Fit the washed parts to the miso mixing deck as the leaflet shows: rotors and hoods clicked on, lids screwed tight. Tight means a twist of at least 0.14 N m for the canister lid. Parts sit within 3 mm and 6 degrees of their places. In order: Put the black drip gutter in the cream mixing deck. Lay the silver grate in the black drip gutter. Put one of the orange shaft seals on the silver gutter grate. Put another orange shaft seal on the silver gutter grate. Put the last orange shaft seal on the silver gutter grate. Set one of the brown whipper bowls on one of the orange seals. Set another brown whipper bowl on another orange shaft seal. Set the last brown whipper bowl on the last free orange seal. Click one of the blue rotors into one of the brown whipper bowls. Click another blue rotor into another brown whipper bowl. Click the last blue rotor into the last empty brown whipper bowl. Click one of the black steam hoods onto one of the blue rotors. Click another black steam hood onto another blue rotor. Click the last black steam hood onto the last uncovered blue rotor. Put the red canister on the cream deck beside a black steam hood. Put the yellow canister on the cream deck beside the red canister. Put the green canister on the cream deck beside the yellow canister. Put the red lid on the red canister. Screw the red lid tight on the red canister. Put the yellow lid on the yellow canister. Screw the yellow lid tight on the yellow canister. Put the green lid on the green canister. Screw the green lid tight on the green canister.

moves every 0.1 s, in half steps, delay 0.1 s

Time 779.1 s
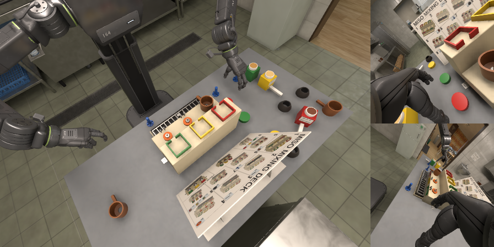C562 R401635313500600500594500533077t512495605i520584605m505584605r492534556l483533550e322583346 L539651385497600499428499570077t512506604i520416605m505416605r492466556l482467550e527576471

L569514481501456497500
L535506489
hold
hold
hold
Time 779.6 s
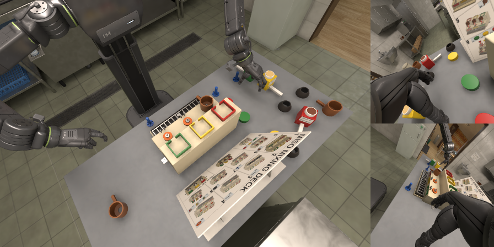C562 R401635312500600500594500533077t512495605i520584605m505584605r492534556l483533550e322583346 L554654382498600499410499543077t512506604i520416605m505416605r492466556l482467550e526579462

L501500502499500498500
hold
L499498503
hold
B505503500
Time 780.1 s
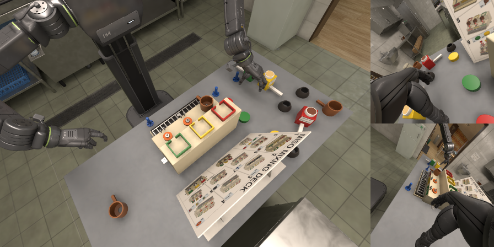C562 R401635312500600500594500533077t512495605i520584605m505584605r492534556l483533550e322583346 L554654382499600499410500543077t512506604i520416605m505416605r492466556l482467550e526579462

B513509500
B523516499
B532522499
B540527499
B546531499
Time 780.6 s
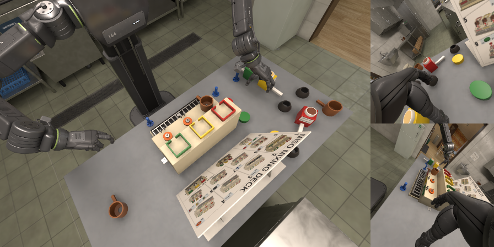C562 R411635309500600500594500533077t512495605i520584605m505584605r492534556l483533550e332583343 L564654378500600499410500543077t512506604i520416605m505416605r492466556l482467550e536579458

B551534499
B553536499
B554536499
B553535499
B550534499
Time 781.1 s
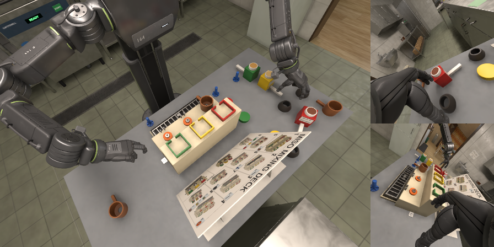C562 R442636300500600500594500533077t512495605i520584605m505584605r492534556l483533550e363583334 L595654368499600499410500543077t512506604i520416605m505416605r492466556l482467550e567579448

B546531499
B540527499
B532522500
B523516500
B514510500
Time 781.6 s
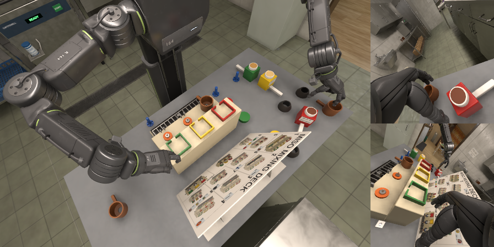C562 R469635291500600500595500533077t512495605i520584605m505584605r492534556l483533550e389583326 L622654359499600499410499544077t512506604i520416605m505416605r492466556l482467550e594579440

hold
hold
hold
hold
hold
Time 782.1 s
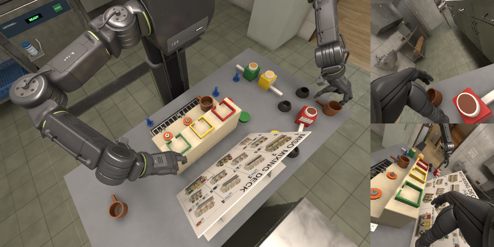C562 R472635291500600500595500532077t512495605i520584605m505584605r492534556l483533550e393583325 L625653358499600499410500544077t512506604i520416605m505416605r492466556l482467550e598579439

hold
hold
hold
L508504507500492500500
L523514511500482500500
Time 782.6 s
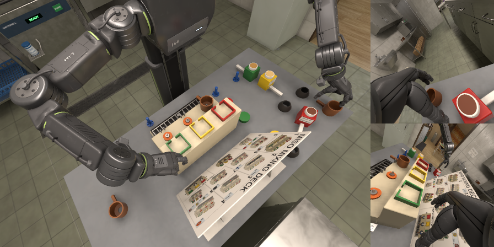C562 R473635290500600500595500533077t512495605i520584605m505584605r492534556l483533550e393583325 L626654358499600499410500544077t512506604i520416605m505416605r492466556l482467550e598579439

L548532521500466500500
L572546531502450499500
L589554539502438499500
L589556539502434499500
L574546532501444497500
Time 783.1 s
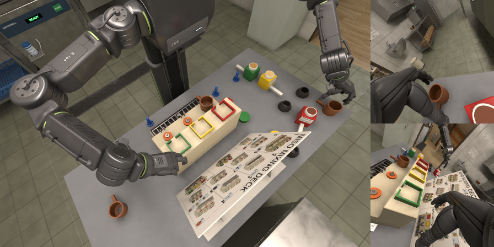C562 R473635290500600500595500533077t512495605i520584605m505584605r492534556l483533550e393583325 L636661362499600499402499520077t512506604i520416605m505416605r492466556l482467550e597584435

L553534525501460497500
L529518517501478497500
L513506509
hold
hold
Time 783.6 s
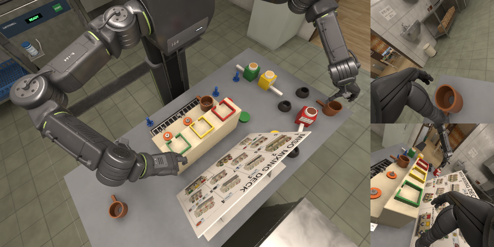C562 R473635290500600500595500533077t512495605i520584605m505584605r492534556l483533550e393583325 L647667366500600500400500493077t512506604i520416605m505416605r492466556l482467550e595590428

hold
L497510495t500497500i500503500m500503500e493504481
L495524489500498500500t500495500i500505500m500505500
L496540487i500505500m500505500
L496550491t500496500i500505500m500505500
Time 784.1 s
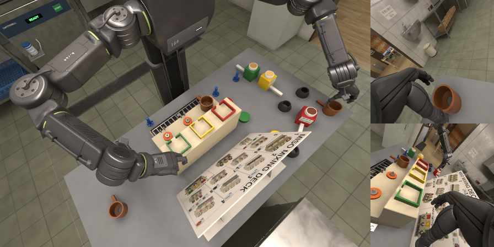C562 R473635290500600500595500532077t512495605i520584605m505584605r492534556l483533550e393583325 L647670365500600500400500492070t513502605i520420605m505419605r492466556l482467550e594591426

L497546495t500496500i500505500m500505500
L497534499t500495500i500505500m500505500
L499520503i500505500m500505500
Lt500496500i500505500m500505500
Lt500496500i500505500m500505500
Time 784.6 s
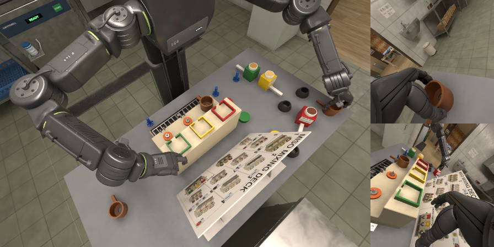C562 R473635290500600500595500533077t512495605i520584605m505584605r492534556l483533550e393583325 L646678364500600500400500492057t513496605i520427605m505427605r492466556l482467550e591597422

Lt500495500i500505500m500505500
Lt500501500i501500500m500502500
Lt500493500i500503500m500502500r500500499
Lt501485499i499506500m500505499r500500497l501500498
Lt501479498i499509499m500508498
L499490503
L498478501t501481498i499512499m500510498r500500498l501500498
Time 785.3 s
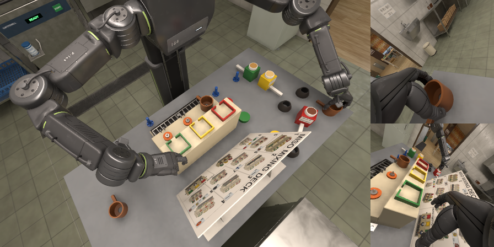C562 R473635290500600500595500533077t512495605i520584605m505584605r492534556l483533550e393583325 L646678364500600500400500492051t513494604i520429605m505430605r492466553l482467548e591597421

L491458500i499511499r500500498
L479444499r500500498l500500498
L458426496r500500498l500500498e521446523
L435406490500498500500e520434526
L411396486t501480498r500500498l500500498e516428528
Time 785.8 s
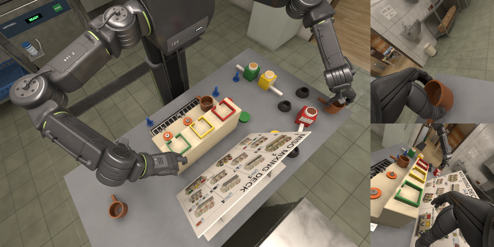C562 R473635290500600500595500533077t512495605i520584605m505584605r492534556l483533550e393583325 L644670363500600500400500492051t513494604i520430605m505431605r492466551l482467546e594591425

L391394483e511428513
Re504502498 L376410479501498502500e498420492
L369434478r500499499l500499499e486412467
L379460482501496502500e479428454
L407478488e479448459
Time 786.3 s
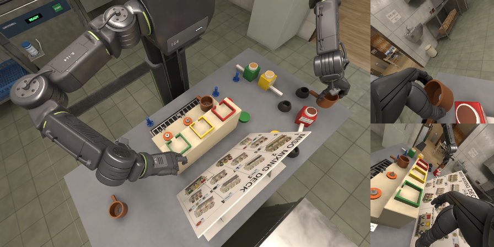C562 R473635290500600500595500533077t512495605i520584605m505584605r492534556l483533550e393583325 L622651359501600499400501491051t513494604i520430605m505431605r492466549l482467544e595575427

L441490494e483470466
L470496497r499499499l500499499
L487498502
hold
hold
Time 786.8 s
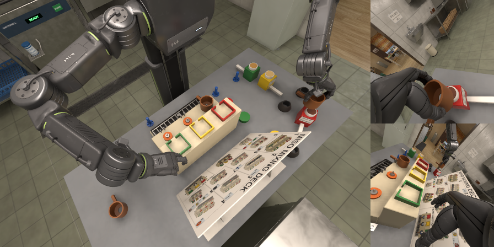C562 R473635290500600500595500533077t512495605i520584605m505584605r492534556l483533550e393583325 L609648357500600499401500489051t513494604i520430605m505431605r491465548l482465543e592568422

hold
hold
B495495500
B487486500
B478475500
B470467500
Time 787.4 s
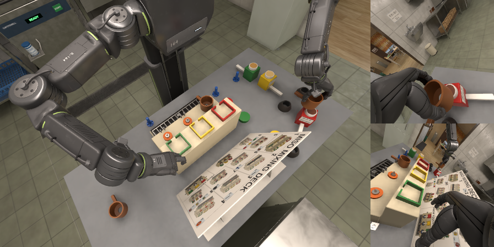C562 R471635290499600500595501533077t512495605i520584605m505584605r492534556l483533550e389583325 L607649357499600500401499489051t513494604i520430605m505431605r491465547l482465543e589568422

B463460500
B459456500
B458454500
B460455500
B463459499
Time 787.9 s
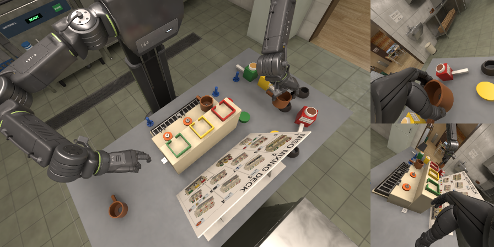C562 R440635293500600500595500533077t512495605i520584605m505584605r492534556l483533550e360583327 L577648360500600500401500489051t513494604i520430605m505431605r491465547l482465543e560568424

B468465499
B474473500
B483482500
B492492500
hold
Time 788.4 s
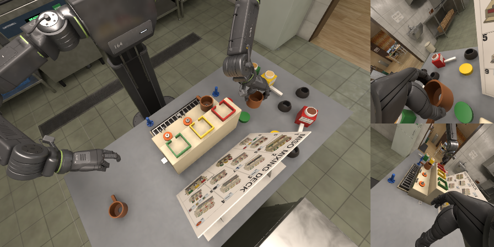C562 R416635294500600500595500532077t512495605i520584605m505584605r492534556l483533550e338583329 L553648361501600500401501489051t513494604i520430605m505431605r491465547l482465543e537568425

hold
hold
hold
hold
hold
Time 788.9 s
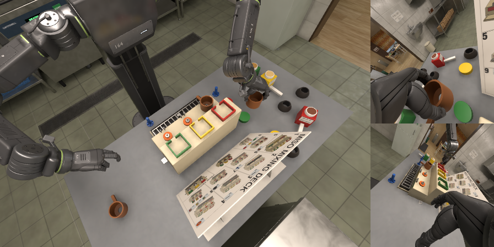C562 R417635294500600500595500532077t512495605i520584605m505584605r492534556l483533550e337583329 L553648361500600500401500489051t513494604i520430605m505431605r491465547l482465543e537568425

hold
hold
R500510491500504500500 L487486509e496484497
R497524477500510500500 L468466516e493462499
R496552448500522500500 L434438524e482424500
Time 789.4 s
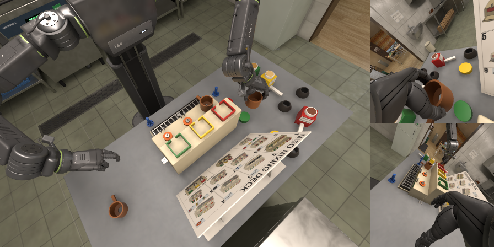C562 R417636294500600500595500532077t512495605i520584605m505584605r492534556l483533550e337583329 L553648361500600500401500489051t513494604i520430605m505431605r491465547l482465543e536567425

R495576422500530500500 L402416531500498500500e462388492
R495596400498538501500 L373406532e435362477
R495608391497544499500 L353408528503496501500e412360463
R494610389496544500500 L339428513503494501500e392380440
R495604395496542500500 L332454494e379410419
